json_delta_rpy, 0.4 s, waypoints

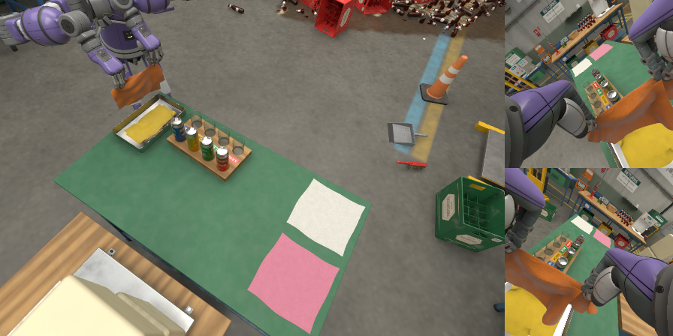R 568 -143 317, 0 0 -100, 92 40 0, 0, tips 12 36 123, 21 43 123, 4 46 125, -13 47 122. L 503 -1 318, 1 1 -100, -92 -39 -1, 0, tips 18 -36 123, 17 -48 125, 5 -42 123, -13 -47 122. Base. Camera 1485 -166 1035, -43 31 -85, 51 86 6

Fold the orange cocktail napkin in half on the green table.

{"right": {"position": {"x": 0.7, "y": 1.9, "z": 0.1}, "rotation": {"roll": -0.1, "pitch": 0.0, "yaw": 0.0}, "thumb": {"thumb_x": 5.5, "thumb_y": 17.1, "thumb_z": -6.7}, "index": {"index_x": -1.3, "index_y": -8.7, "index_z": -4.4}, "middle": {"middle_x": 1.5, "middle_y": -5.2, "middle_z": -3.1}}, "left": {"position": {"x": 0.5, "y": 1.5, "z": -0.3}, "rotation": {"roll": -0.1, "pitch": 0.0, "yaw": 0.0}, "thumb": {"thumb_x": -0.7, "thumb_y": -16.7, "thumb_z": -6.2}, "index": {"index_x": 2.0, "index_y": 13.7, "index_z": -6.3}, "middle": {"middle_x": 0.1, "middle_y": 1.4, "middle_z": -0.8}}, "base": {"forward": 5.1, "left": 45.4, "turn_left": -3.6}}
